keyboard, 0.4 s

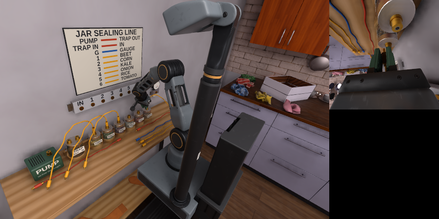R -78 612 1012, 20 88 44, -90 -2 44, 13. Base. Camera 757, 5 53 85, 99 -10 0

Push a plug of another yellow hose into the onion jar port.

> d4 f2 w25 i2 l1 x13
